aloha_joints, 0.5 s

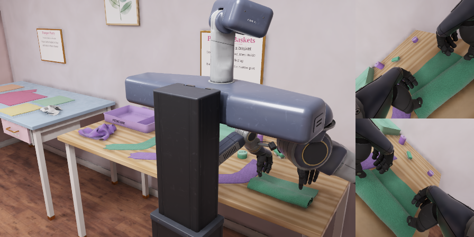R joints 41 61 -97 99 32 -63 55, 507 -81 79, -1 3 -100, 97 23 0, 32, tips 15 23 125, 21 70 125, 4 70 125, -12 71 122, -28 73 109. L joints -2 16 -19 101 -3 -81 16, 498 79 80, -1 -3 -100, -99 10 0, 32, tips 15 -23 124, 21 -70 125, 4 -70 125, -13 -71 122, -27 -72 109. Torso joints 608. Base. Camera -668 -458 751, 71 62 -32, 65 -76 -2
[-0.033, 0.287, -0.327, 1.765, -0.047, -1.408, 0.277, 0.33, 0.015, -0.023, 0.124, 0.021, -0.070, 0.125, 0.004, -0.070, 0.125, -0.013, -0.071, 0.122, -0.027, -0.072, 0.109, 0.714, 1.069, -1.696, 1.729, 0.558, -1.099, 0.965, 0.33, 0.015, 0.023, 0.125, 0.021, 0.070, 0.125, 0.004, 0.070, 0.125, -0.012, 0.071, 0.122, -0.028, 0.073, 0.109, 0.608, 0.000, 0.000, 0.000]

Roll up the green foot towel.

[-0.029, 0.220, -0.337, 1.808, -0.081, -1.337, 0.267, 0.37, 0.015, -0.021, 0.124, 0.021, -0.072, 0.125, 0.004, -0.072, 0.125, -0.013, -0.073, 0.122, -0.027, -0.074, 0.109, 0.753, 1.029, -1.738, 1.778, 0.442, -1.094, 1.016, 0.37, 0.015, 0.021, 0.125, 0.021, 0.072, 0.125, 0.004, 0.072, 0.125, -0.012, 0.073, 0.122, -0.028, 0.075, 0.109, 0.608, 0.000, 0.000, 0.000]
